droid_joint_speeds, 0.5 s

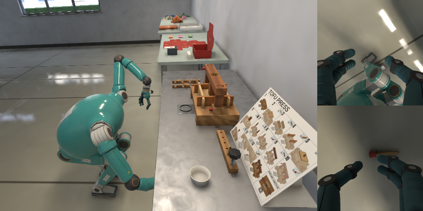R joints 70 37 -40 64 46 -69 50, 543 -209 73, -7 4 -100, 95 -31 -8, 27, tips 0 -23 145, 12 22 146, -12 22 146. L joints 77 147 -31 144 -49 68 -12, 341 331 565, -16 0 -99, 70 -71 -12, 56, tips 0 37 146, 12 -36 147, -12 -36 146. Torso joints 21. Base. Camera 568 -1113 1418, -6 86 -51, 100 4 -5

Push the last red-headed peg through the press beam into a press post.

[0.07, -0.15, -0.01, -0.38, 0.02, 0.18, -0.19, 0.78, 0.000, 0.000, 0.000, 0.000, 0.000, 0.000, 0.000, 0.000, 0.000, 0.00, 0.00, 0.00, 0.00, 0.00, 0.00, 0.00, 0.55, 0.000, 0.000, 0.000, 0.000, 0.000, 0.000, 0.000, 0.000, 0.000, 0.000, 0.000, 0.000, 0.000]
